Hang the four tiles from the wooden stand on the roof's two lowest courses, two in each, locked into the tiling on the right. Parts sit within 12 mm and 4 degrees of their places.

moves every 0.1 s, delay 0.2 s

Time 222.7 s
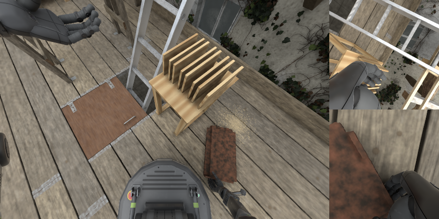C569 R592745212484564575514576437049t515515624i521580625m504579625r487579622l473581609e576620189 L453536331586477546501411455067t515494624i521412625m504412625r488411622l473413610e380578251 E500540

hold
Ri500498500r501499500
hold
Rt502517500i500501500m499492501r500507500l500503500
Rt502518500i501500500m499494502r500510500
Rt502518499i501492500m499494501r499512499l500503500
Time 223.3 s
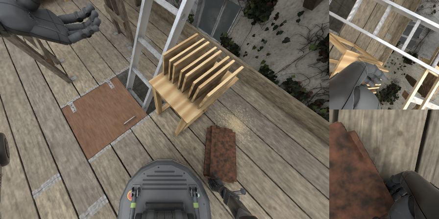C569 R593745212483565574513576437049t515516624i521580625m504579625r487581622l473581609e577620189 L453536331586477546501411455067t515494624i521412625m504412625r488411622l473413610e380578251 E500540

Rt502519497i501491501m500493501r500502500l500503500
Rt502517497m500492501r500496500
Rt502515496m500492500r500490501
Rt503523492m500491498
Rt502524491
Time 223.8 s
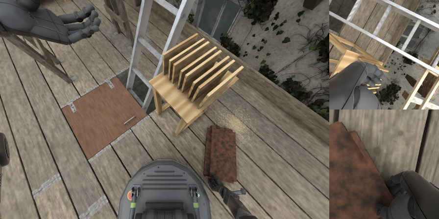C569 R593745213484565575513576437023t517539624i522582626m503572629r487587622l472587609e576620189 L453536331586477546501411455067t515494624i521412625m504412625r488411622l473413610e380578251 E500540

Rt502523491
Rt502522491i500490499
Rt502521491
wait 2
R503493505
R504486507
R504479509t502517493
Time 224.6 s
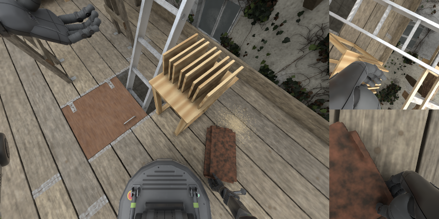C569 R593745213484564575513577437021t517541624i521582626m503573629r486583622l472587609e576620189 L453536331586477546501411455067t515494624i521412625m504412625r488411622l473413610e380578251 E500540

R504475510499500499500t502514494i501486500m500487497
R503474510t502511495r501494500
R504473508500500500500t502514493i501487500m501487497r501494500
R505473507500500500500
R506473507499500500500t501512494
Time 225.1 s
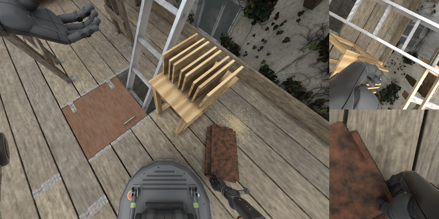C569 R593736215483565574513576436017t518548622i521585626m503577630r486586622l472587609e595609183 L453536331586477546501411455067t515494624i521412625m504412625r488411622l473413610e380578251 E500540

R507473508
R507473509
R507475510500499499500
R506478510
R506484508500500498500
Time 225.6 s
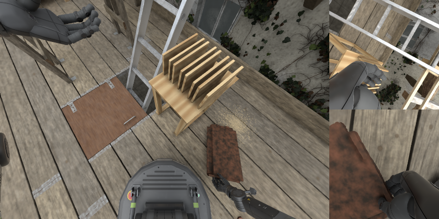C569 R593724217483566573512575435014t518552620i521584626m503577631r486587622l472587609e612599191 L453536331586478546501411455067t515494624i521412625m504412625r488411622l473413610e380578251 E500540

hold
hold
hold
Rr500510500l501510497
Rr500513499l501511496
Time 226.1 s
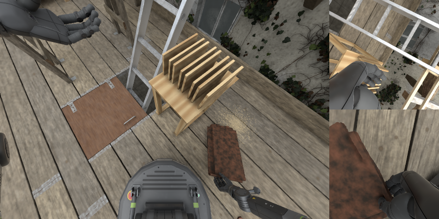C569 R594719219482567572512574434013t519552620i521583626m503578631r486586622l472587609e617594194 L453536331586478546501411455067t515494624i521412625m504412625r488411622l473413610e380578251 E500540

Rt500508496r501513499l500511495
Rr500509499l500507496
Rr500504500l499506497
Rr499502501l499506497
Rr499501501l499506497
